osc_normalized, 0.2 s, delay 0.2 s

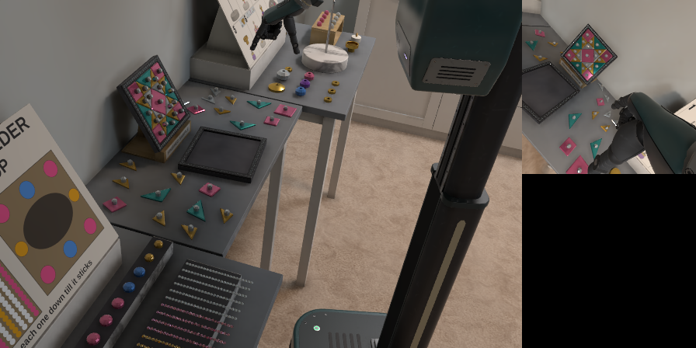R 330 -403 1027, 0 0 -100, 100 0 0, 72, tips 15 -12 123, 15 105 124, 6 43 75, -10 40 66, -21 39 60. Base. Camera 381 992 1640, -3 -80 -60, -100 -2 8

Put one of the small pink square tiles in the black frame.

[0.000, 0.004, 0.003, 0.000, 0.000, 0.000, -0.50, 0.000, 0.000, 0.000, 0.000, 0.000, 0.000, 0.000, 0.000, 0.000, 0.000, 0.000, 0.000, 0.000, 0.000, 0.000, 0.051, -0.091, -0.012]
